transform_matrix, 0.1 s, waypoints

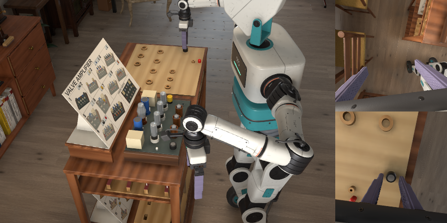R 249 -710 52, 0 0 -100, -30 -95 0, 42. L 400 441 248, 0 0 -100, 0 -100 0, 128. Base. Camera 546 1246 1233, -7 -76 -65, -99 12 -4
right matrix: 0.955 -0.297 0.002 0.249 -0.297 -0.955 0.001 -0.710 0.002 -0.001 -1.000 0.052; gripper: 0.042
left matrix: 1.000 0.002 0.000 0.400 0.002 -1.000 -0.001 0.441 0.000 0.001 -1.000 0.248; gripper: 0.128
base: 0.000 0.000 0.000

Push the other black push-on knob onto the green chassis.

right matrix: 0.955 -0.296 0.013 0.249 -0.296 -0.955 -0.007 -0.710 0.015 0.003 -1.000 0.037
left matrix: 1.000 0.002 0.000 0.400 0.002 -1.000 -0.001 0.441 0.000 0.001 -1.000 0.247
base: 0.000 0.000 -0.001
